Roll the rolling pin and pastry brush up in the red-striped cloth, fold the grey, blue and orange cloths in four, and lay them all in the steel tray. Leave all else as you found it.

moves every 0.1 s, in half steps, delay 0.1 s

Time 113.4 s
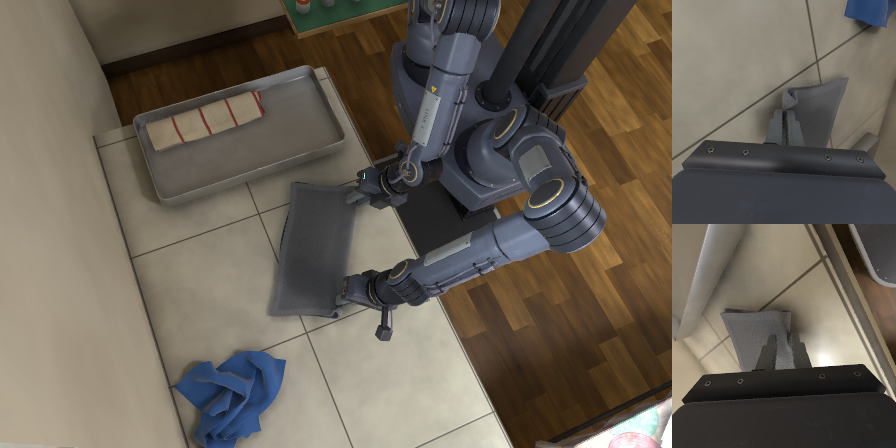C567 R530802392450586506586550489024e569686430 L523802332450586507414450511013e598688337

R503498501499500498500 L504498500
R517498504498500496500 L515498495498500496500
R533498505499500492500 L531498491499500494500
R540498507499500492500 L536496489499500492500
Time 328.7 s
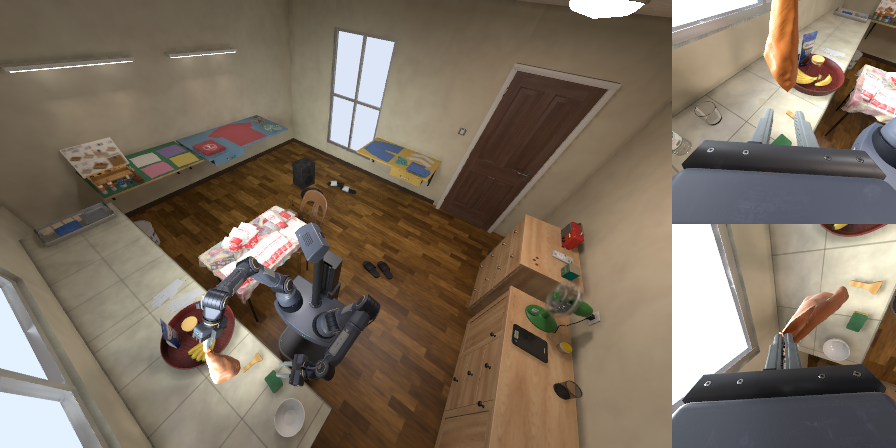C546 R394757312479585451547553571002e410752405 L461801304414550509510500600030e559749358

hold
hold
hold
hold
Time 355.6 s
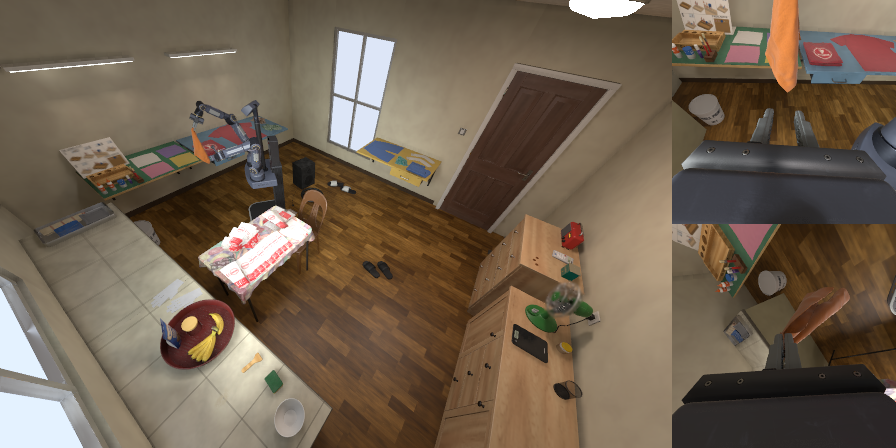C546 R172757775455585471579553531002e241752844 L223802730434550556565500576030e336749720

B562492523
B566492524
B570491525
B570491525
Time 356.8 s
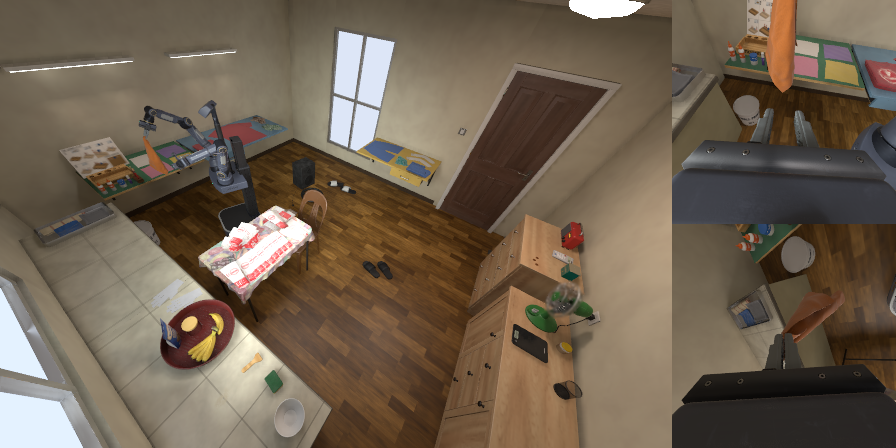C546 R098757713463584462570553548002e151752796 L158801681423550540546500589030e271749696

B552493519
B547494517
B541494515
B535495513
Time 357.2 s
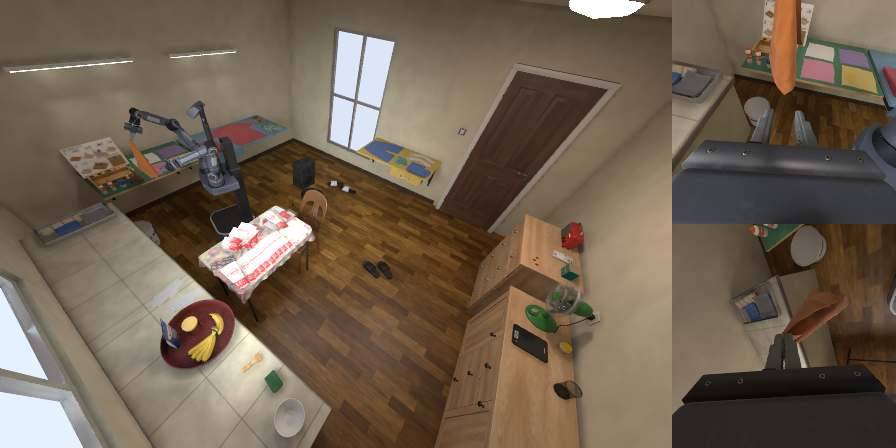C546 R085757699464584460568553551002e131752782 L146801670421550537542500591030e256749688

B527496510
B521498508
B513499505
B506499502
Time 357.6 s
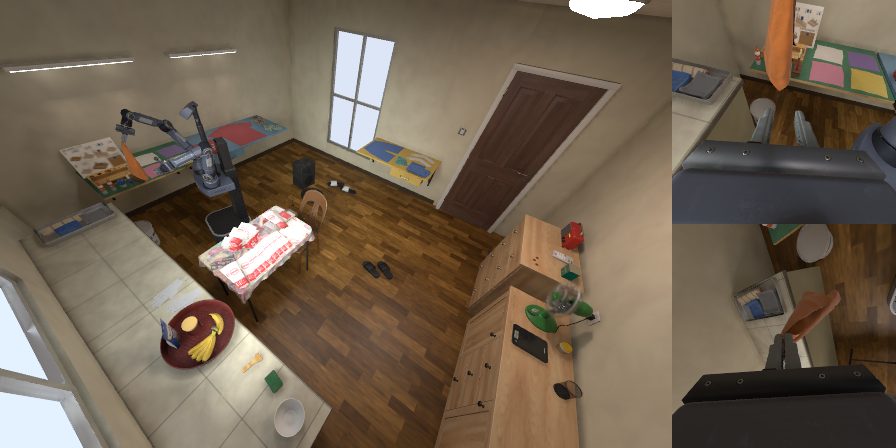C546 R078757690465585459566553553002e122752775 L140802663420550535540500592030e250749684

B504499501
B510499503
B519498506
B528496509
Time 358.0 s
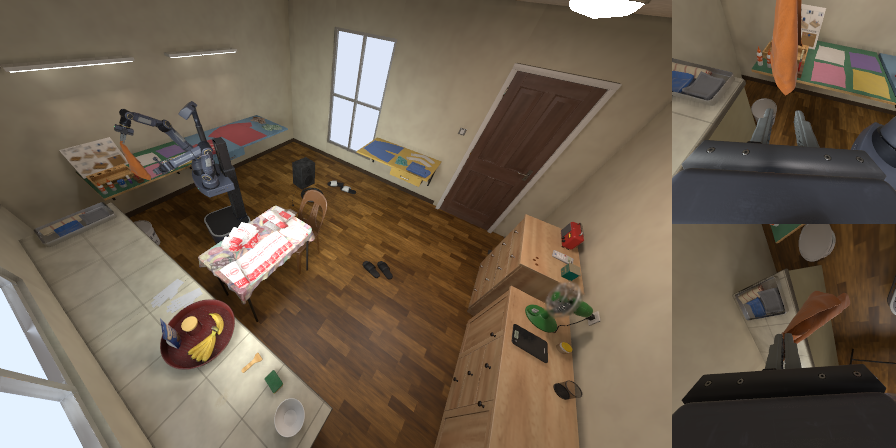C546 R075757686466584459566553554002e118752771 L137801659420550533539500592030e246749682

B535495511
B542495513
B548495515
B555494517
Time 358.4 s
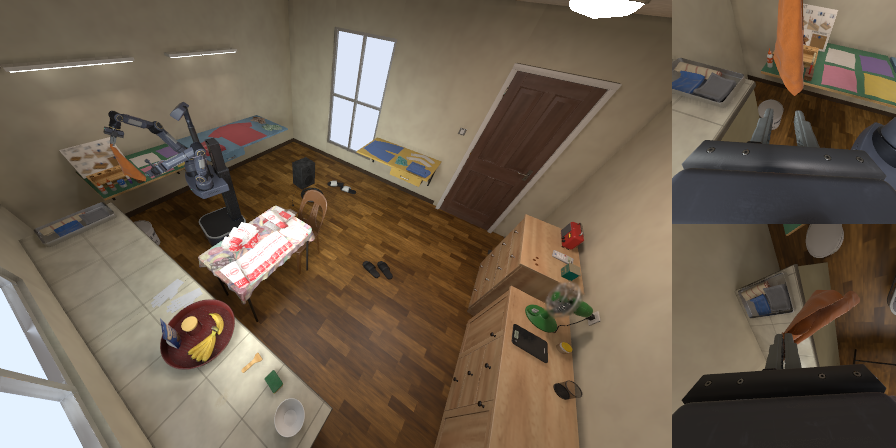C546 R063757672467584458564553556002e102752758 L126801648419550531535500594030e234749674

B560493518
B565493520
B568493521
B568493521
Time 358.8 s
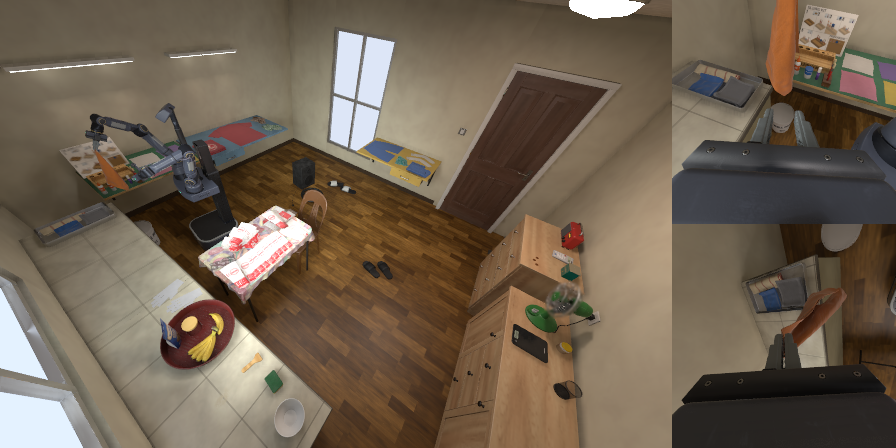C546 R045757648470585456561553560002e080752737 L109802628417550526530500595030e216749661

B571492522
B571492523
B568493521
B565493520
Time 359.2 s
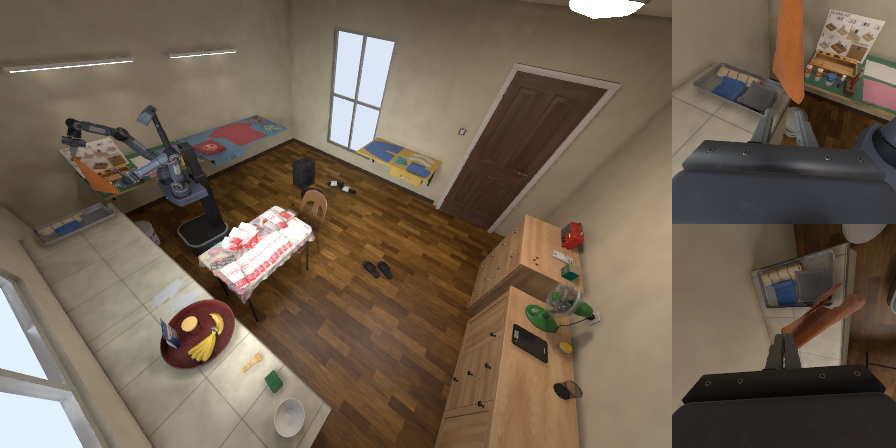C546 R027757621473585454556552564002e056752711 L092802604416550520523500597030e196749644

B563493520
B557494518
B554494517
B548494515
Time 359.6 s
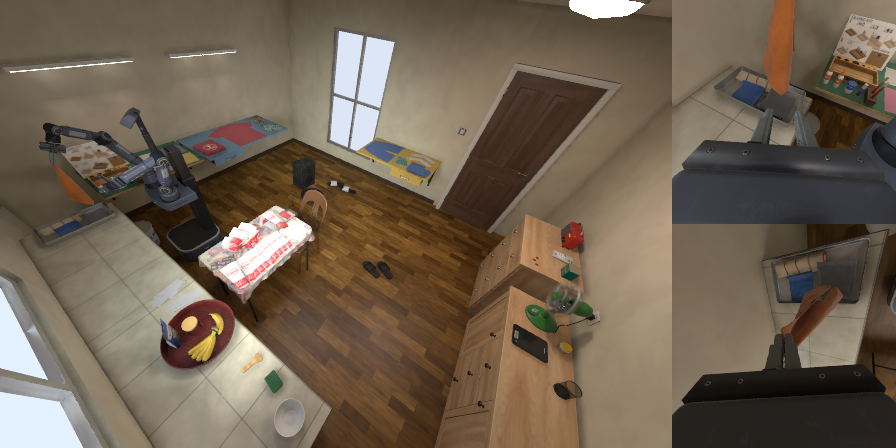C546 R013757597475585452553553567002e037752689 L080801584415550516518500598030e181749630

B540495512
B533496510
B525497508
B516498505
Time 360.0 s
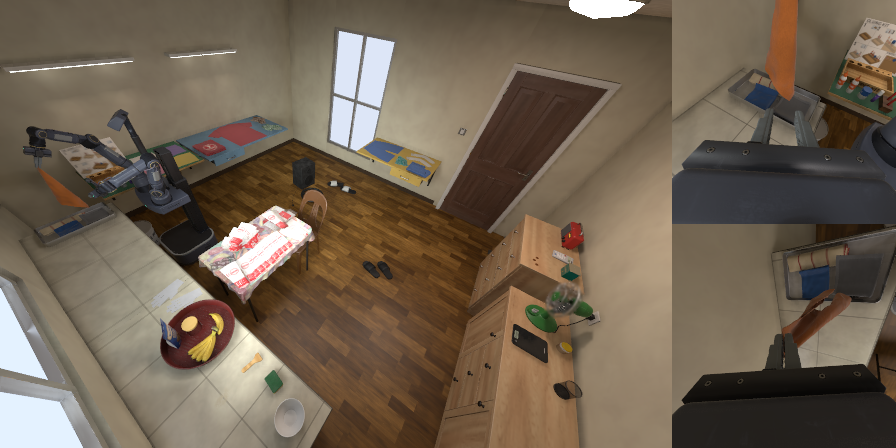C546 R006757582477585452550553568002e026752675 L073802572414550513515500599030e173749621

B507499502
hold
hold
hold
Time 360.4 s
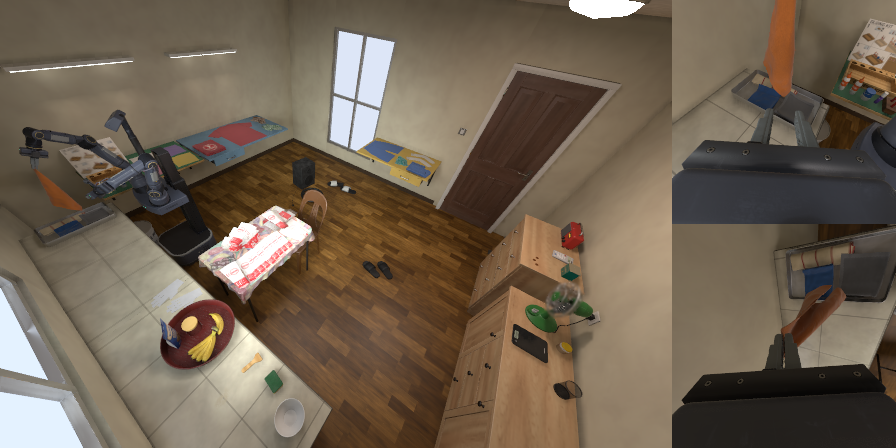C546 R005756581477584451550553568002e025752674 L072801571414550512514500599030e172749620

hold
R500500502
hold
hold
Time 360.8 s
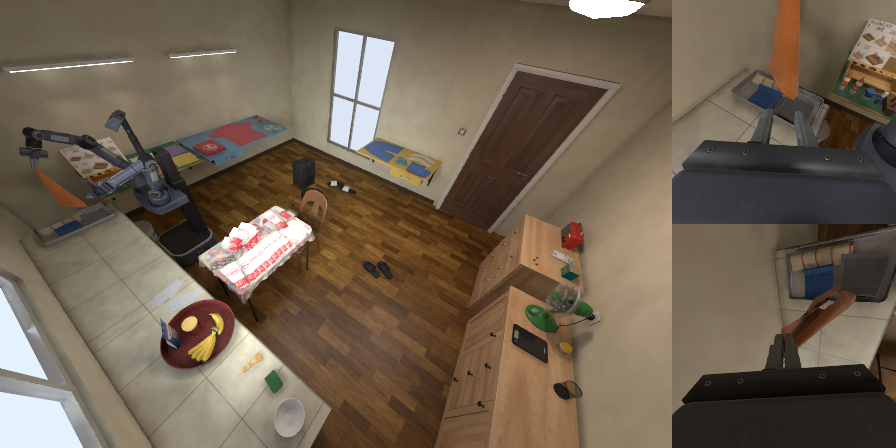C546 R005757581477585452550553569002e025752673 L072802571414550512514500599030e171749620

R502498502
hold
hold
hold
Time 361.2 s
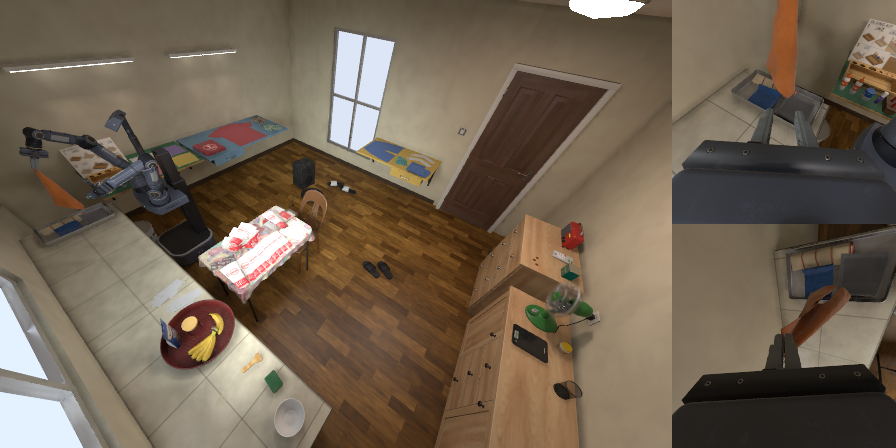C546 R005757581477584452550553569002e025752673 L072801571414550512514500599030e171749620

hold
hold
hold
hold
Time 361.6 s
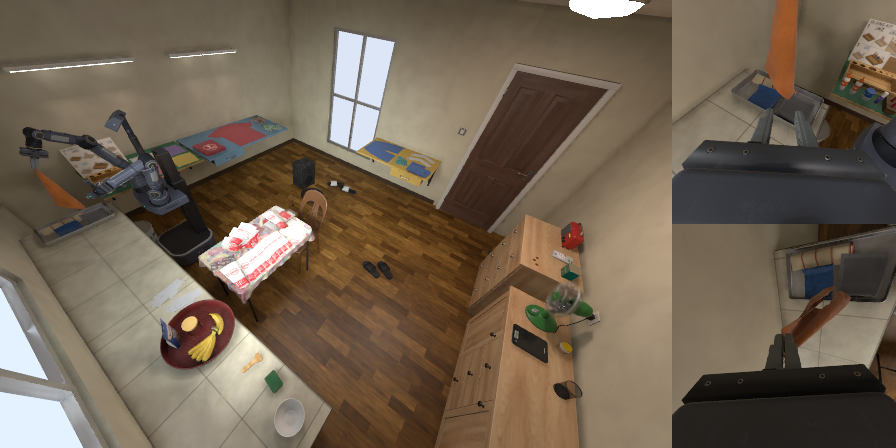C546 R005757581477584452550553569002e025752673 L072801571414550512514500599030e171749620

hold
hold
hold
hold
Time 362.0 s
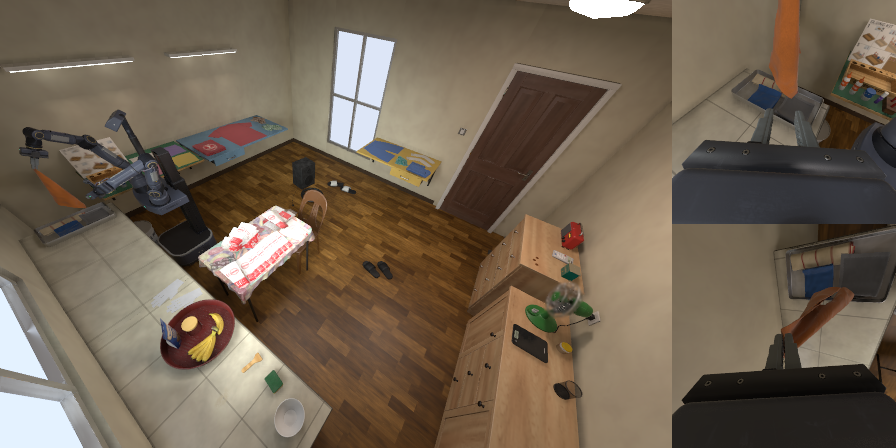C546 R005757581477584452550553569002e025752673 L072801571414550512514500599030e171749620

hold
hold
hold
hold
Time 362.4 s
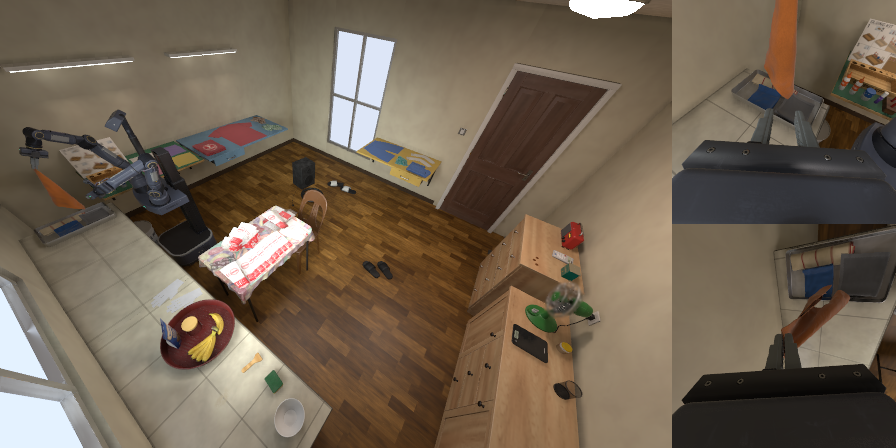C546 R005757581477584452550553569002e025752673 L072801571414550512514500599030e171749620

hold
hold
hold
hold
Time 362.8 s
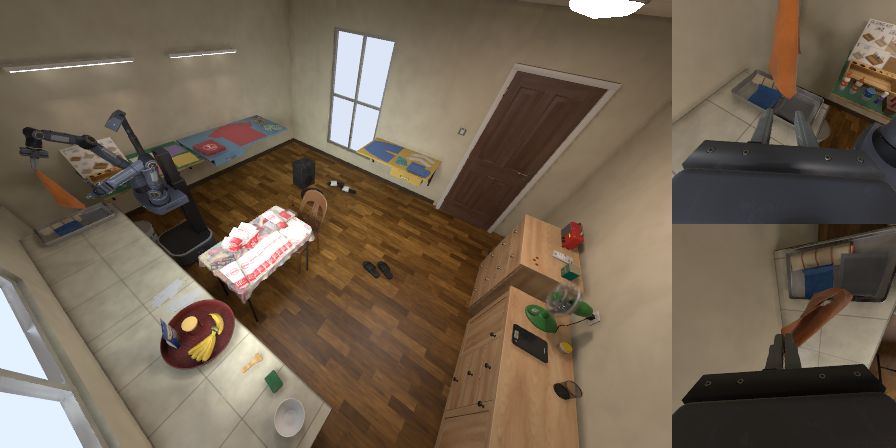C546 R005757581477584452550553569002e025752673 L072801571414550512514500599030e171749620

hold
hold
hold
hold
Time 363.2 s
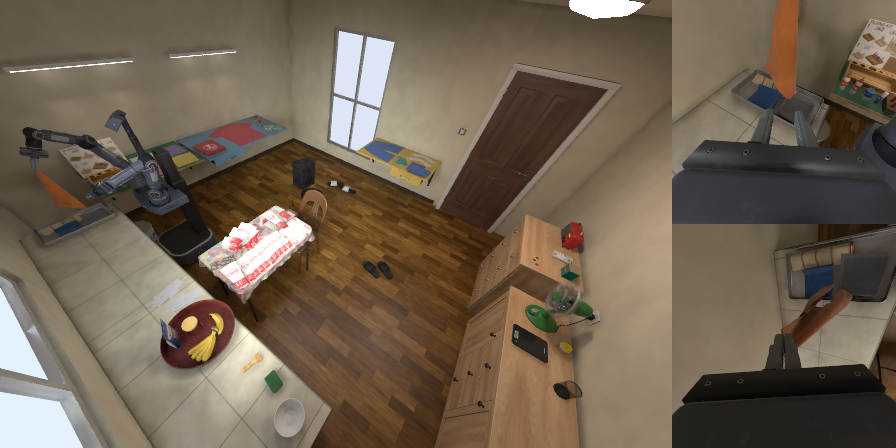C546 R005757581477584452550553569002e025752673 L072801571414550512514500599030e171749620

hold
hold
hold
hold
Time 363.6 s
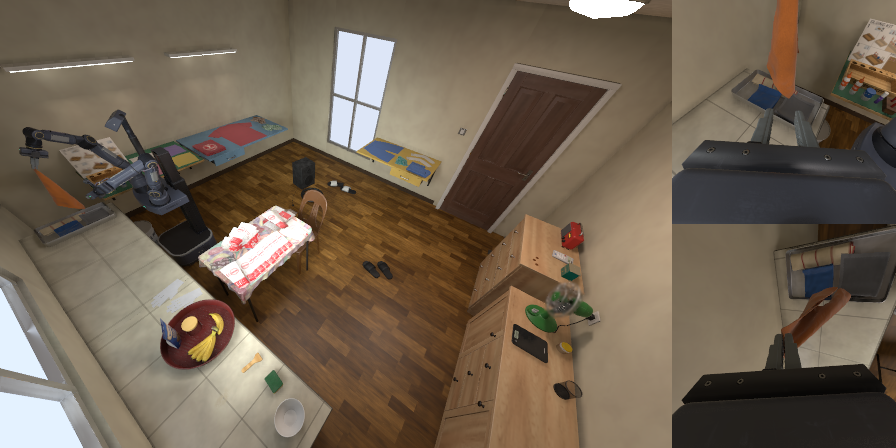C546 R005757581477584452550553569002e025752673 L072801571414550512514500599030e171749620

hold
hold
hold
hold
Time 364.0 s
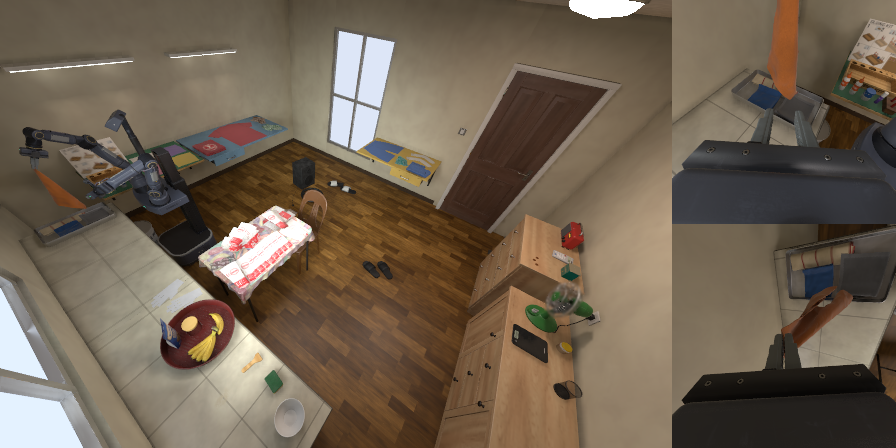C546 R005757581477584452550553569002e025752673 L072801571414550512514500599030e171749620

hold
hold
hold
hold
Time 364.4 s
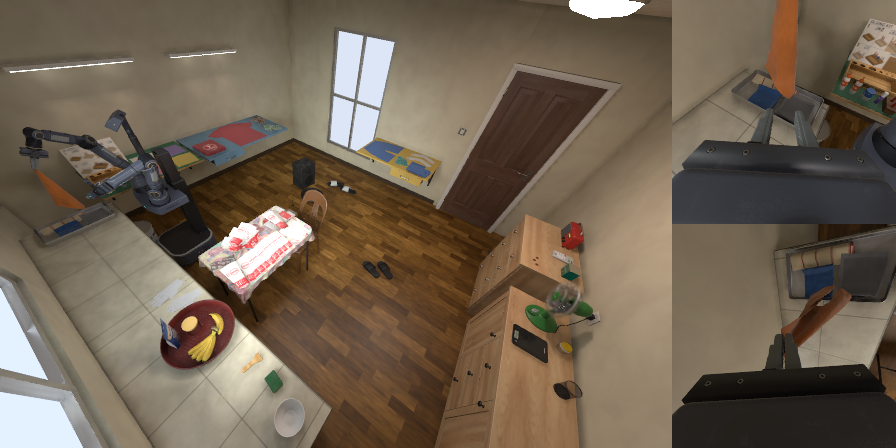C546 R005757581477584452550553569002e025752673 L072801571414550512514500599030e171749620

hold
hold
hold
hold
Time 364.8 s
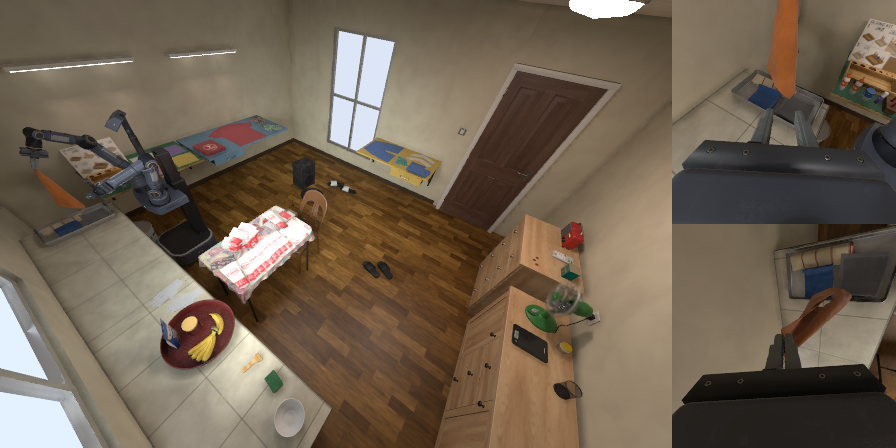C546 R005757581477584452550553569002e025752673 L072801571414550512514500599030e171749620

hold
hold
hold
hold
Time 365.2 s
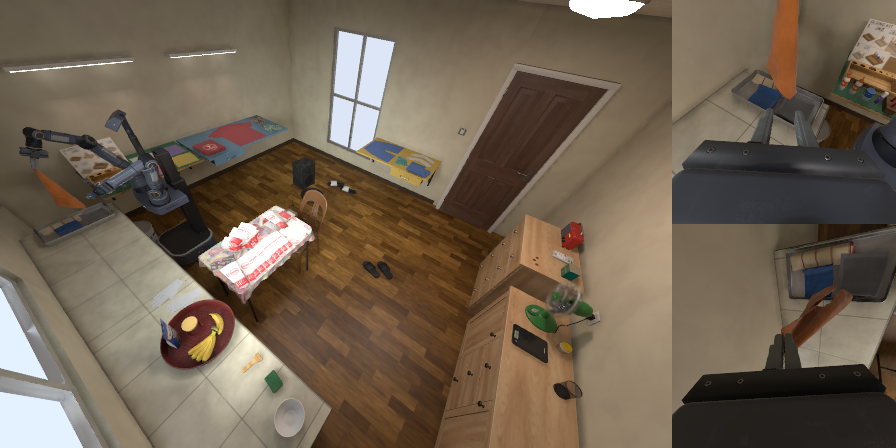C546 R005757581477584452550553569002e025752673 L072801571414550512514500599030e171749620

hold
hold
hold
hold
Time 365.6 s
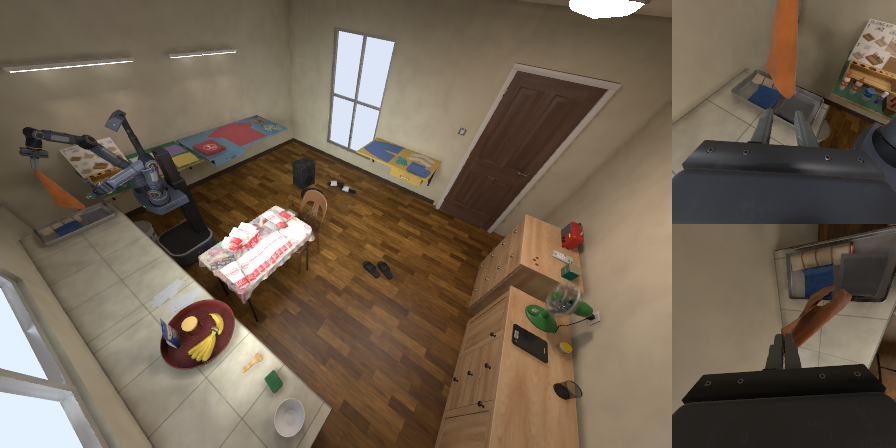C546 R005757581477584452550553569002e025752673 L072801571414550512514500599030e171749620

hold
hold
hold
hold
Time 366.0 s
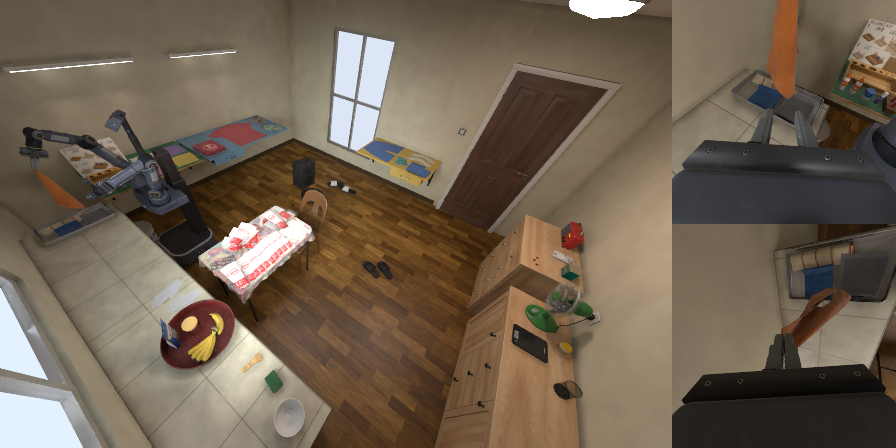C546 R005757581477584452550553569002e025752673 L072801571414550512514500599030e171749620

hold
R511508496500504500500 L495508507500494502494
R520516487500508500500 L486520510499486504500
R525520483500510500500 L484524510499482504500
R524522485500510500500 L484522510497482504500
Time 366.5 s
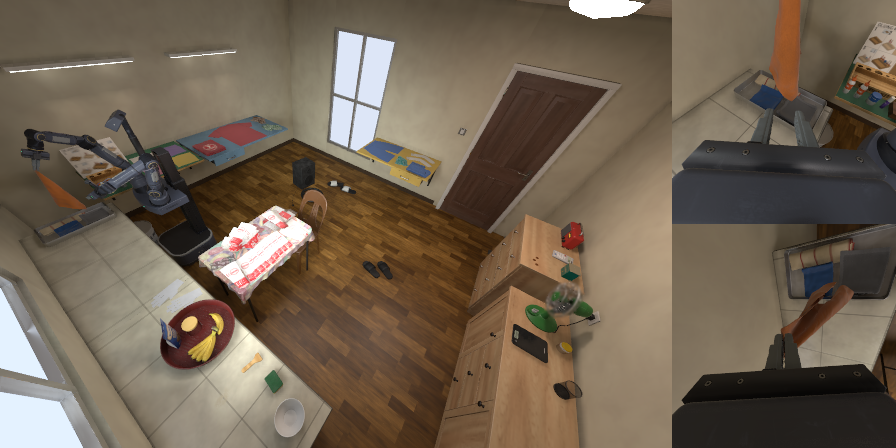C546 R009760578475585453554553566002e026752672 L069805572412548505506500600030e173749620

R522520485500510500500 L484522510497484504500
R522520485500510500500 L484524510499484504500
R522520485500510500500 L484524510499484504500
R522520485498510500500 L484522510499484506500
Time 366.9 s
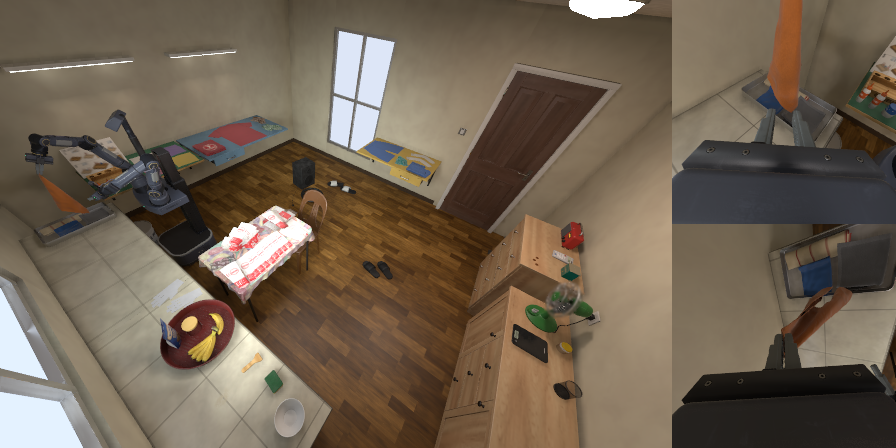C546 R014765574471585455559553561002e028751670 L065811574411545492492501600024e174749620

R524520485498508500500 L484522512499482506500
R522520485500508500500 L484522510499482504500
R520520487500510500500 L486522510497484504500
R520518487500510500500 L487522508499486504500
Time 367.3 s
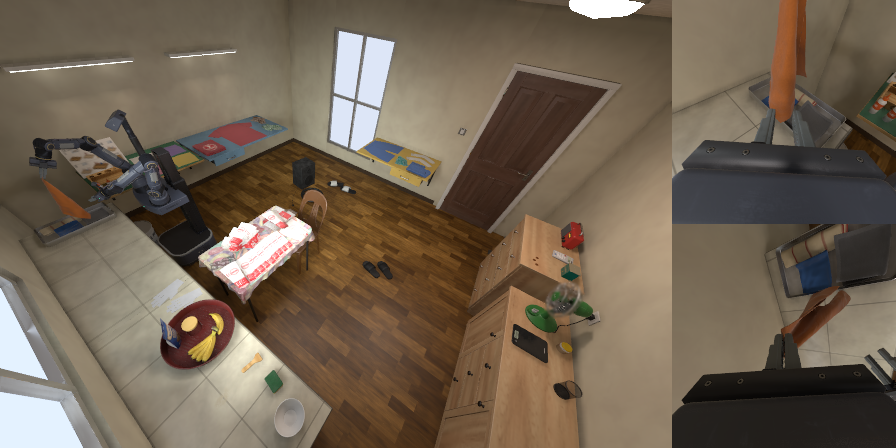C546 R018770571468584457563553557002e029752667 L062816575411542482481501598024e172749619

R520516489500508500500 L487520508500486502500
R520516489500508500500 L486516510499486504500
R518516488500508500500 L489518508499488504500
R516512490500506500500 L491516507500490502500
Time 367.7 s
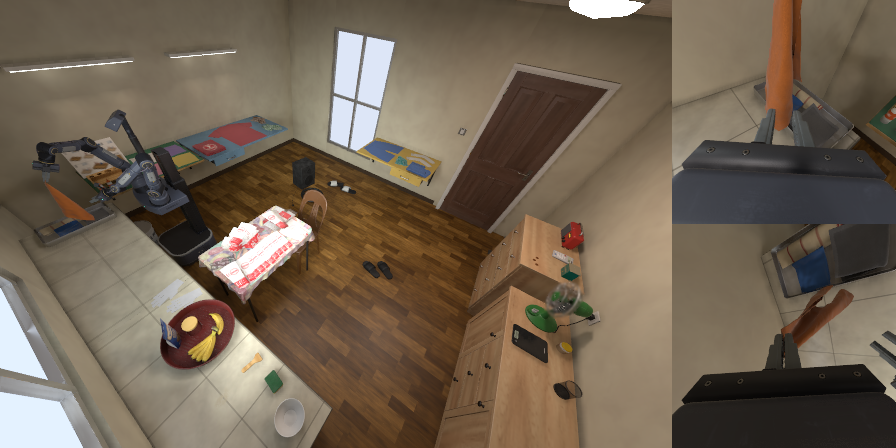C546 R022773568465585459566553553002e031752664 L059820577412540473471501596024e166747618

R513510494500506500500 L493514505500490502500e467490505
R511508496 L493514507500490502500e448484525
R513510494500504500500 L493510507498490502500e428476552
R516514490500508500500 L489512506497486504500e399474578
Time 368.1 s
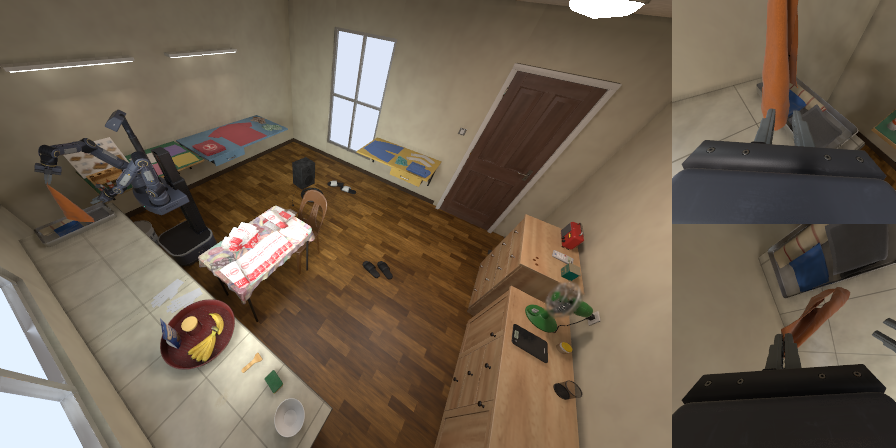C546 R025776565464585461568553551002e033753661 L058824578414540468465500594024e157744621

R520518489500510500500 L487514508497482506500e380482589
R522520487498510500500 L486520510497482506500e378496585
R524520485498510500500 L486524510497484504500e383510582
R522520485500510500500 L486524510499484504500e391522583
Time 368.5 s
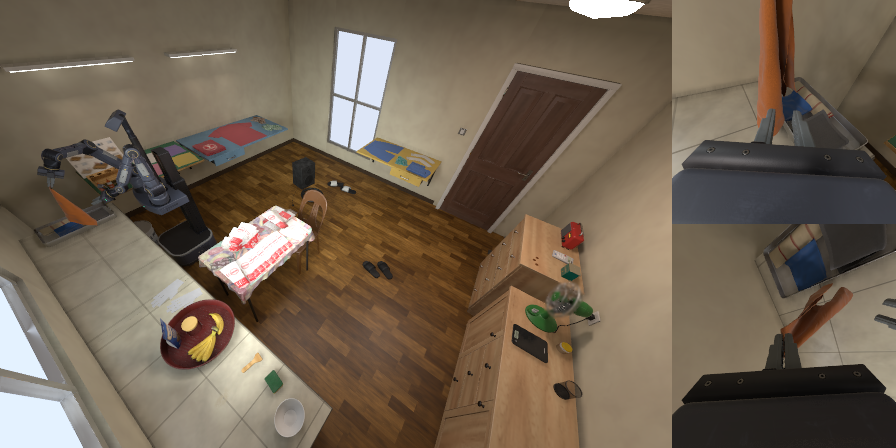C546 R029780562461585463572553545002e035754657 L055828579417536457454501589024e131743640

R522518485500510500500 L486522510499484504500e401530578
R513512492 L493512507e442522548
L497504504500496502500e477510517
Le498502502
